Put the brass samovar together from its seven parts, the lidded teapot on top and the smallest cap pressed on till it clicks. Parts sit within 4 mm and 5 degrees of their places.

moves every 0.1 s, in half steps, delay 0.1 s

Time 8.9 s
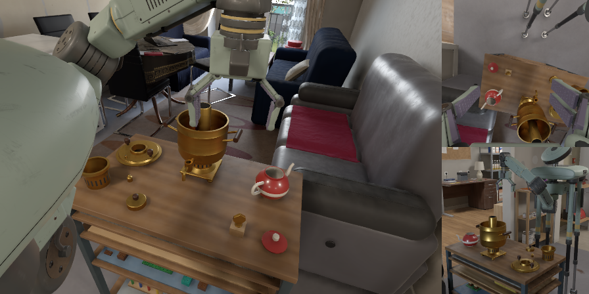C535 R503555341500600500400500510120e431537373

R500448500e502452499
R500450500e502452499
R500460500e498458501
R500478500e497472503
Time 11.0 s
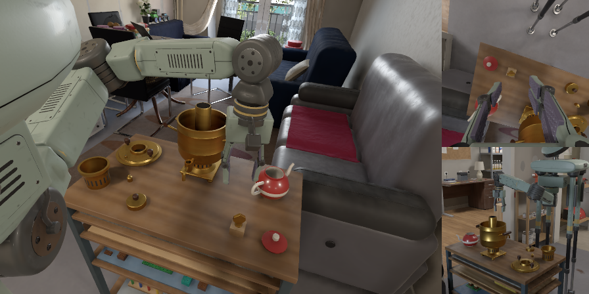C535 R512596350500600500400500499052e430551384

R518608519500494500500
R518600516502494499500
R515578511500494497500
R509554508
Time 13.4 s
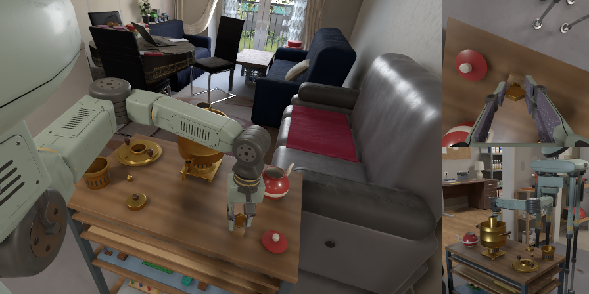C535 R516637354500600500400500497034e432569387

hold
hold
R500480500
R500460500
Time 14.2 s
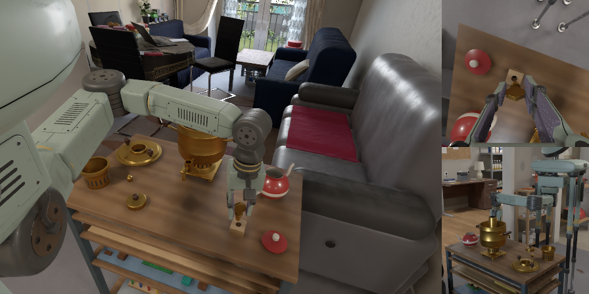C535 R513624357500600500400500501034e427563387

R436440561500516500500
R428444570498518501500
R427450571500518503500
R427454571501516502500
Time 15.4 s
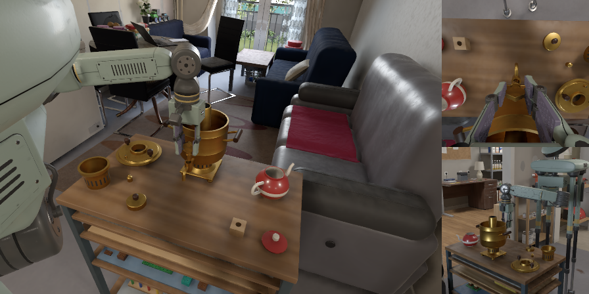C535 R477606393500600500405500530034e389557376

R500500500
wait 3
R500502500
R498506501
R498510501
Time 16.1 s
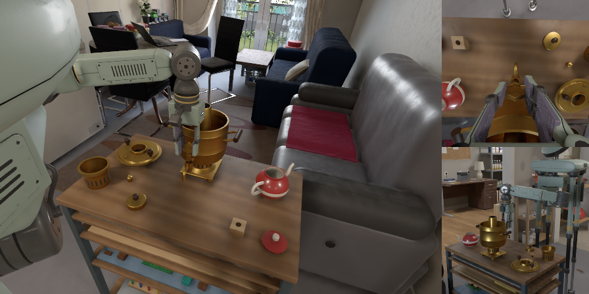C535 R477606393500600500405500530034e389557376

R498510501
R500510500
R500510500
R502510499
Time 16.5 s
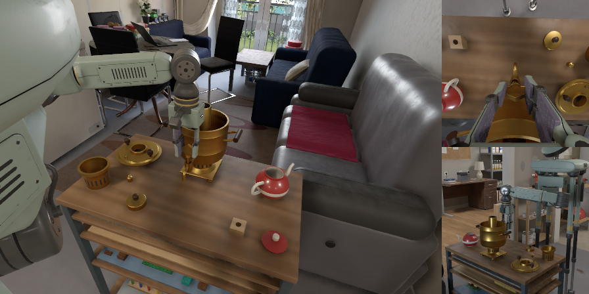C535 R477608393500600500405500530034e389558377

R500510500
R500510500
R500510500
R500510500
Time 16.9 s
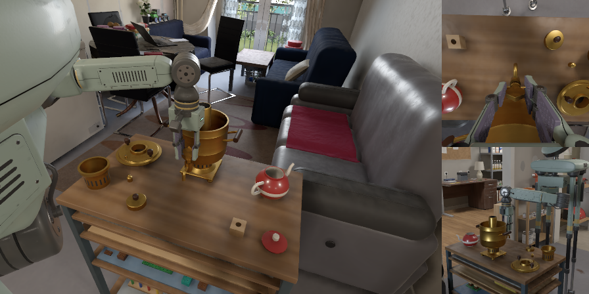C535 R477611393500600500405500530034e389559377

R500510500
R500510500
R500510500
R500508500
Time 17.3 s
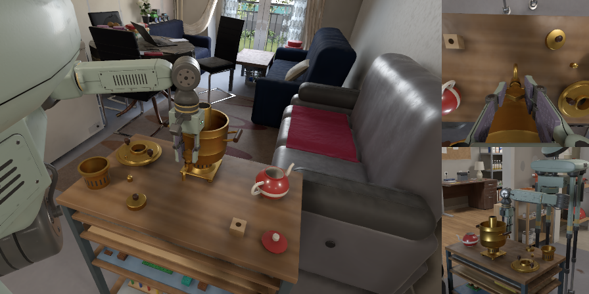C535 R477613393500600500405500530034e389561377

hold
hold
R500502500500500500514
hold
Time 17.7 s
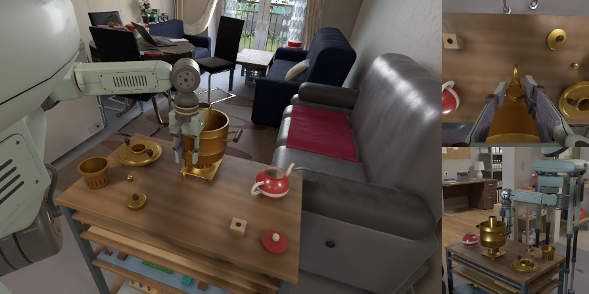C535 R477613393500600500405500530034e389561377

hold
hold
hold
hold
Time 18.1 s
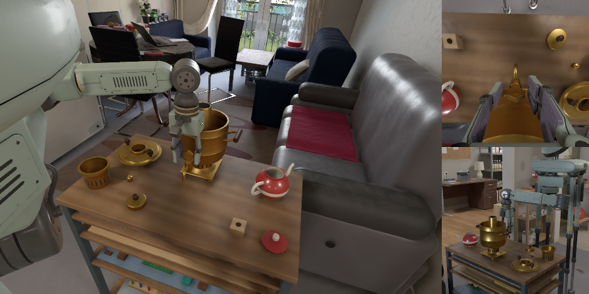C535 R477614393500600500405500530048e389561377

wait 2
R500476500
R497452500
R494440499
R484448500500500500532
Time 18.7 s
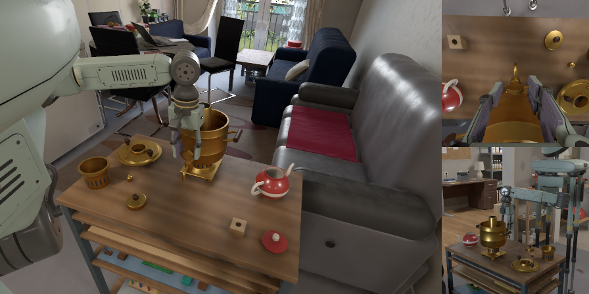C535 R477606393500600501405500530048e389557376

R458462512500498500500
R428476523500494500500
R411496537497488500500e435480453
R406512547498484501500e436484452
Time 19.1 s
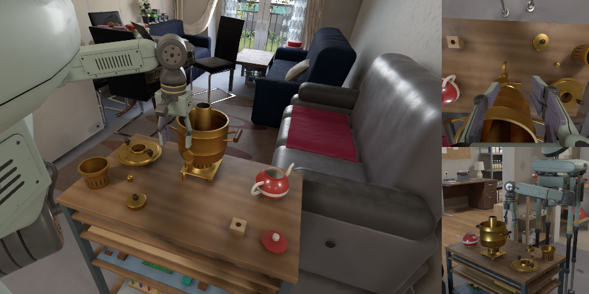C535 R464601397500600500403500526069e379554370

R407524557500482500500e444502458
R414532559500482500500e456516469
R419538565500482500500e464522475
R423540567501484502500
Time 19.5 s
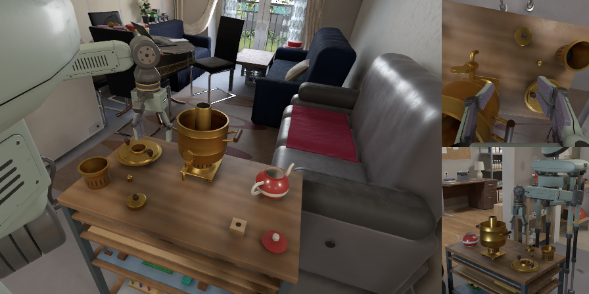C535 R446607410501600500401501513080e369556363

R428544570501484502500
R431548573501482502500
R441550576500482500500
R448552578501484502500
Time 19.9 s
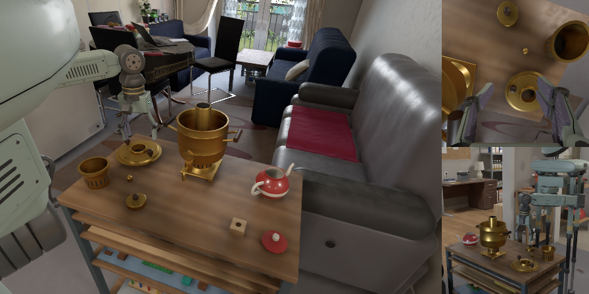C535 R432616425500600499400500501080e367562362

R456552578501484502500
R465552576503484500500
R482542562503488500500
R495530544501492502500
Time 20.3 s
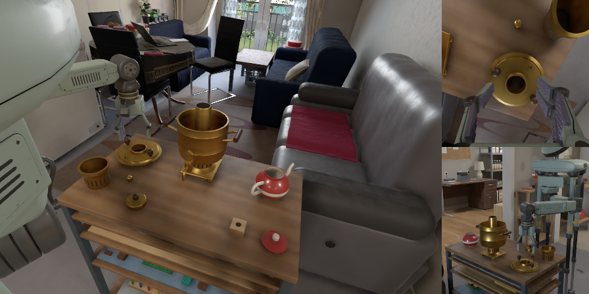C535 R424627440500600499400500490080e371567366

R502514522
R504506507
hold
hold
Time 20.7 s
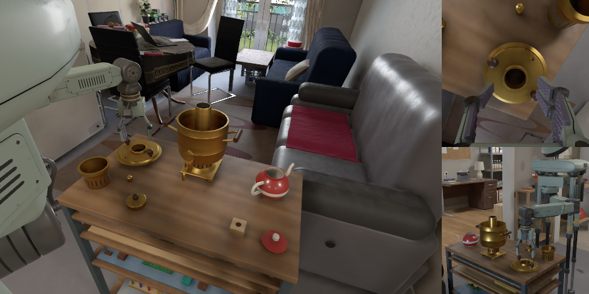C535 R424629443500600499401500489080e373568368

R501516502
R500532500
R502546499
R502548499
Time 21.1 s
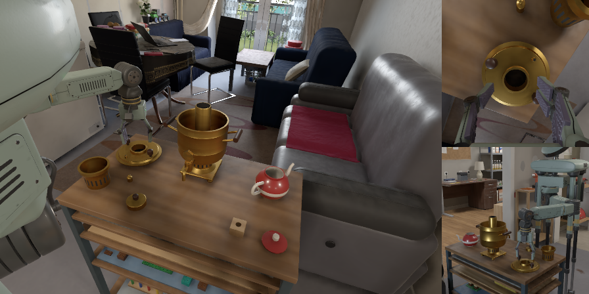C535 R424634443500600499401500489080e373571368

R502542499502500499500
R500534500
R498518501
hold
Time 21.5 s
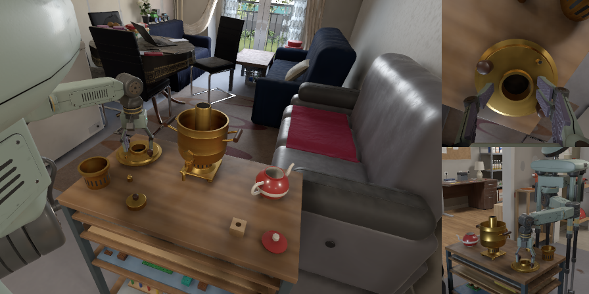C535 R424641443500600500401500489080e373575368

hold
R502500499500500500472
hold
R500500500
hold
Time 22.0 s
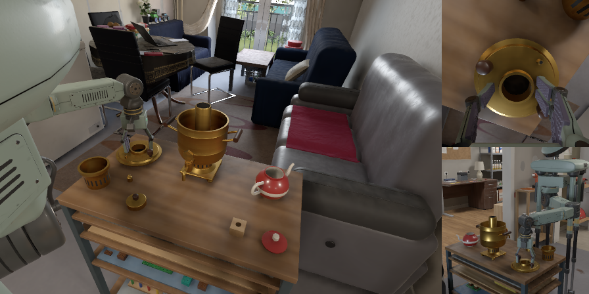C535 R424641442500600500401500489071e373575368

hold
hold
hold
hold
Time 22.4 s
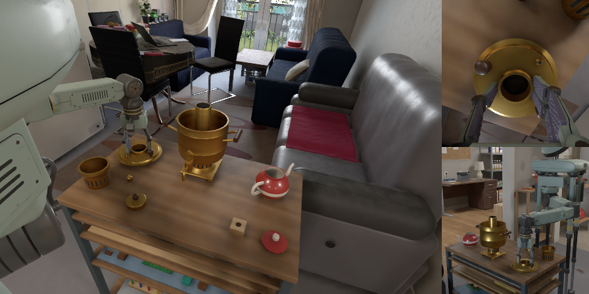C535 R424641443500600500401500489065e373575368

R498476501
R497448500
R494414499500498500500
R495394497500494500500
R499386496500492500500
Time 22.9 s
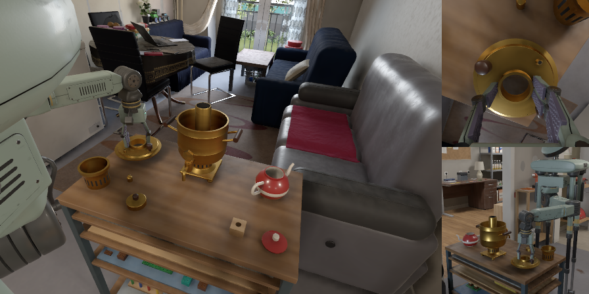C535 R424630442500600500401500488065e372567367

R505388493500492500500
R514390488500492500500
R523390486500492500500
R533396483498492501500
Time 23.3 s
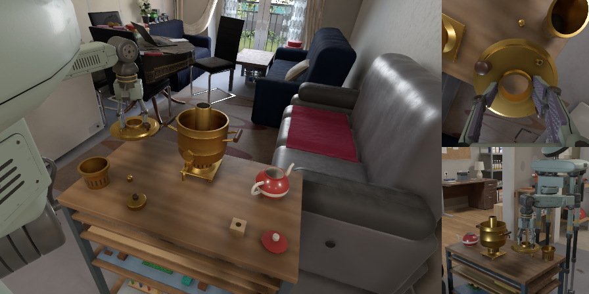C535 R425607441500600500402501482065e374555367

R543400483500492500500
R555408478500492500500
R566412476500492500500
R578422474500492500500
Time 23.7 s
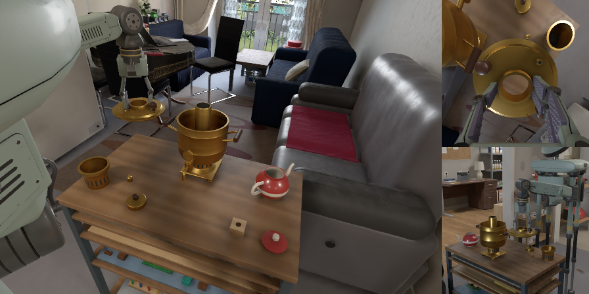C535 R435587436500600500403500476065e381545368

R585432474500492500500
R589444473500492500500
R592454473500492500500
R598464473500492500500
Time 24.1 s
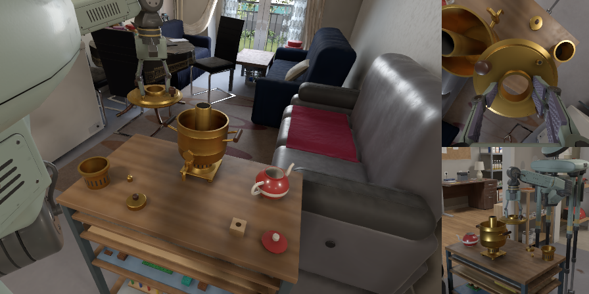C535 R453574431500600500405500470065e392538371

R603472474500492500500
R606484474500492500500
R603496477
R591512481
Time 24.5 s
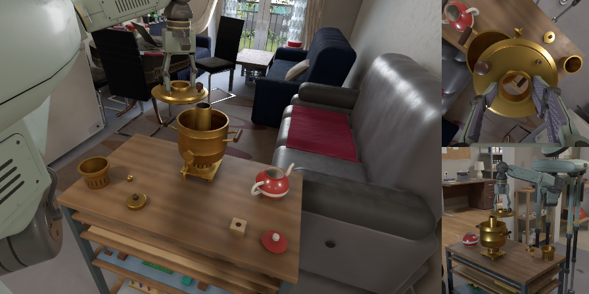C535 R474569425499600500407499464065e406535375

R577524486
R543532493
R516530497
R502518499
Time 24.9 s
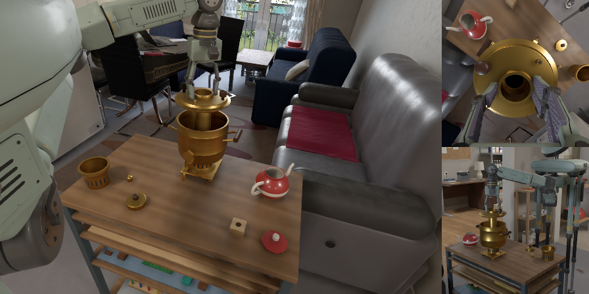C535 R487575423499600500407499464065e413537378

hold
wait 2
R498498501
hold
R498498501500498500500
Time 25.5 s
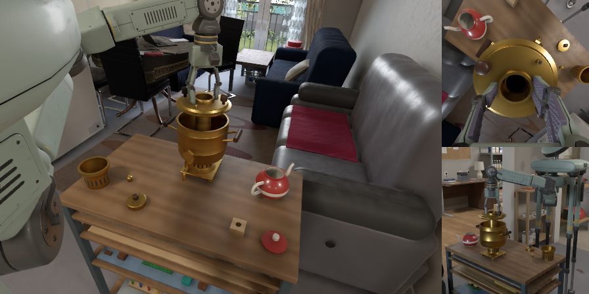C535 R487576423500600500407500464065e412538378

R497498500
hold
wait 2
R500498500
R500502500
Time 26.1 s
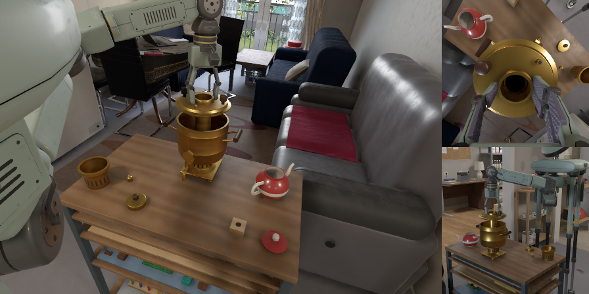C535 R487576423500600500407500464065e412538378

R500506500
R500508500
R500508500
R500508500
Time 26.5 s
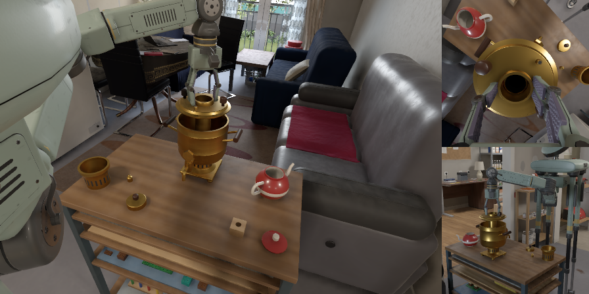C535 R487578423500600500407500464065e412539378

R500508500
R500508500
R500508500
R500508500
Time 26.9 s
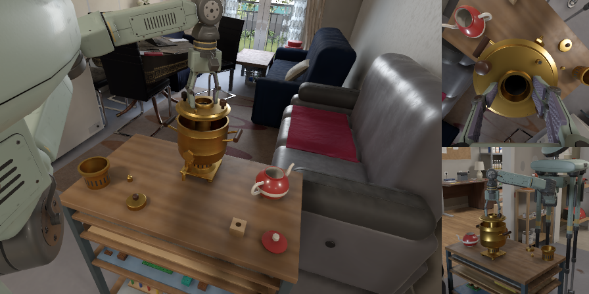C535 R487581423500600500407500464065e411540379

R500508500
R500508500
R499508498
R499508498
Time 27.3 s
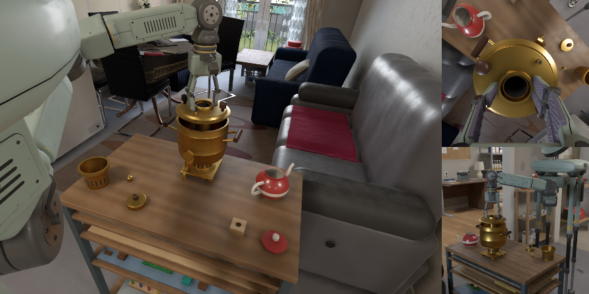C535 R487583423500600500407500464065e411541379

R500508500
R502508499
R502508499
R500508500
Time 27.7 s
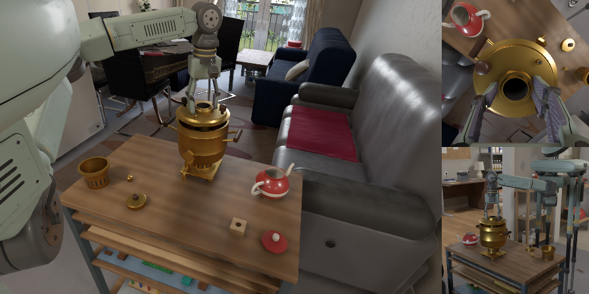C535 R487585423500600500407500464065e410542379

R500510500
R500510500
R500508500
R500508500
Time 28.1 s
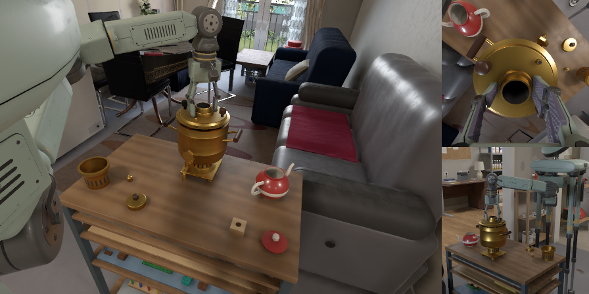C535 R487588423500600500407500464065e410543379

R499508498
R499508498
R500506500
R500502500
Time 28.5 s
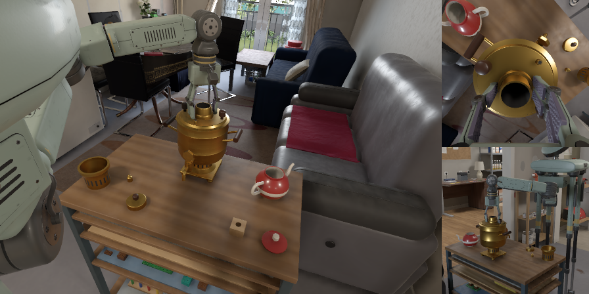C535 R487590423500600500407500464065e409544380

hold
hold
R500502500500500500511
hold
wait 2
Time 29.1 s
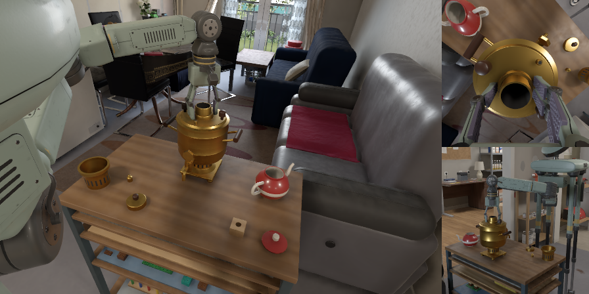C535 R487590423500600500407500464074e409544380

hold
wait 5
R502498499
hold
hold
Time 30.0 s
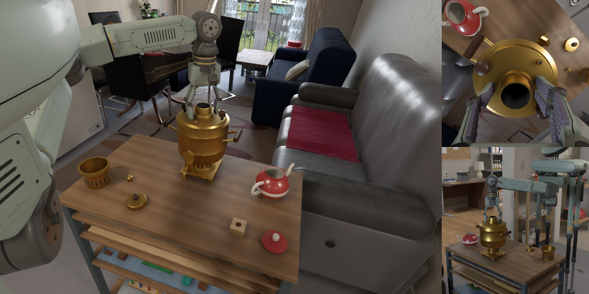C535 R487590423500600500407500464076e409544380

hold
R500478500
R497454500
R490436498
R478436495500500500460
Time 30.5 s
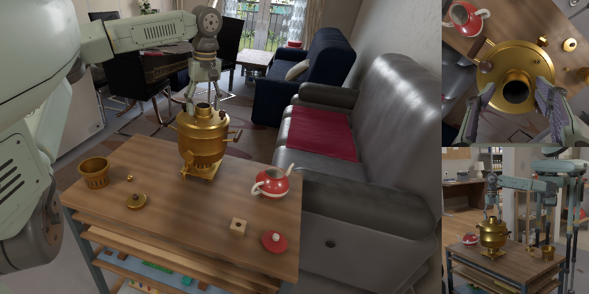C535 R487584423500600500407500464076e410540379

R454450486
R431472477
R412500469500504500500
R409528466500506500500
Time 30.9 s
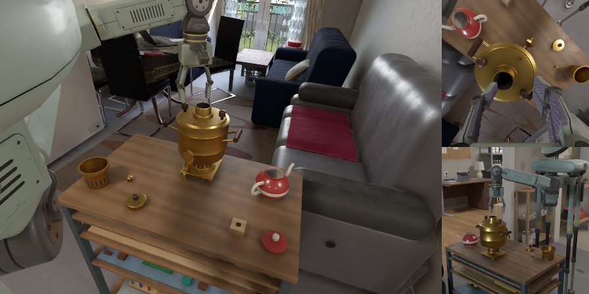C535 R476575420500600501407500464060e398537374

R411552468498508501500
R418562470497508500500
R423570470497508500500
R426576473498508501500
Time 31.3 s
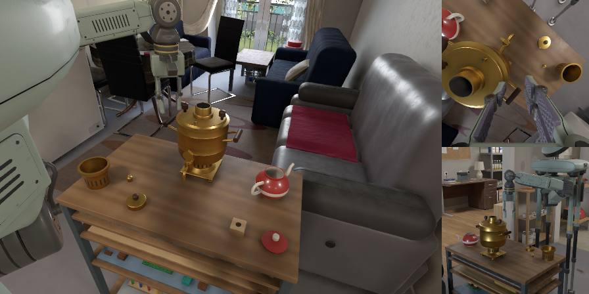C535 R456587412500600500405501470036e379544367

R433578475498508501500
R434582477500508500500
R438584479500508500500
R439588480498508501500
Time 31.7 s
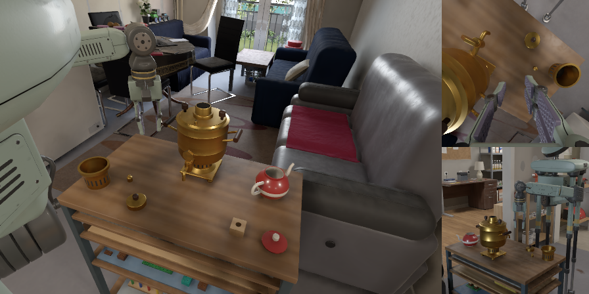C535 R444602408500600501403501475036e366554359

R443592482498508501500
R447590487500508500500
R451592488500508500500
R457586492500506500500
